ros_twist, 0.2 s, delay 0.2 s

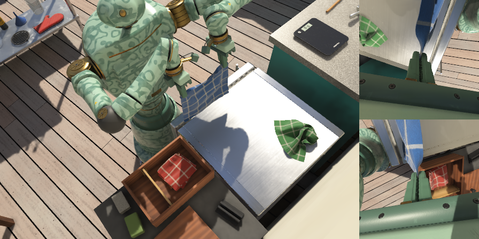R 384 10 288, 24 1 -97, 97 1 24, 3. L 385 221 290, 24 1 -97, -97 -1 -24, 3. Base. Camera 901 -306 1177, -43 23 -87, 62 77 -10

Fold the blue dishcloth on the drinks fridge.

right_twist: {linear: {x: 0.003, y: 0.001, z: -0.028}, angular: {x: -0.02, y: -0.09, z: -0.04}}
right_gripper: {position: 0.005}
left_twist: {linear: {x: 0.002, y: 0.001, z: -0.033}, angular: {x: -0.02, y: -0.09, z: 0.00}}
left_gripper: {position: 0.003}
cmd_vel: {linear: {x: 0.000, y: 0.000}, angular: {z: 0.00}}
